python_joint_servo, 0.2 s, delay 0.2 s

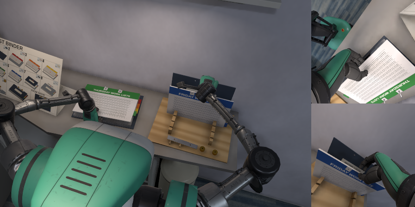R joints 99 49 -95 93 50 -57 61, 647 -208 1093, 26 -1 -97, 96 -5 26, 13, tips 15 33 124, 24 61 125, 6 61 125, -10 40 66, -22 39 60. L joints 96 59 -113 102 79 -59 -141, 525 274 909, 75 -11 -65, 65 -8 76, 14, tips 14 -32 124, 22 -61 125, 4 -60 125, -13 -62 122, -27 -65 109. Torso joints 317. Base. Camera -248 -171 2050, 62 12 -77, 25 -97 5
right.servo_j([1.725, 0.856, -1.652, 1.631, 0.876, -0.997, 1.058])
right.gripper.move(0.013)
right.move_thumb(0.015, 0.033, 0.124)
right.move_index(0.024, 0.061, 0.125)
right.move_middle(0.006, 0.061, 0.125)
right.move_ring(-0.010, 0.040, 0.066)
right.move_little(-0.022, 0.039, 0.060)
left.servo_j([1.672, 1.031, -1.976, 1.773, 1.383, -1.032, -2.468])
left.gripper.move(0.014)
left.move_thumb(0.014, -0.032, 0.124)
left.move_index(0.022, -0.061, 0.125)
left.move_middle(0.004, -0.060, 0.125)
left.move_ring(-0.013, -0.062, 0.122)
left.move_little(-0.027, -0.065, 0.109)
torso.move(0.317)
base.move(0.000, 0.000, 0.000)

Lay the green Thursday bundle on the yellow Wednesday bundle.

right.servo_j([1.702, 0.857, -1.692, 1.635, 0.830, -0.958, 1.109])
right.gripper.move(0.014)
right.move_little(-0.021, 0.039, 0.060)
left.servo_j([1.686, 1.065, -1.975, 1.836, 1.411, -1.098, -2.461])
left.gripper.move(0.013)
left.move_thumb(0.015, -0.033, 0.124)
left.move_index(0.021, -0.060, 0.125)
left.move_ring(-0.013, -0.061, 0.121)
left.move_little(-0.028, -0.064, 0.109)
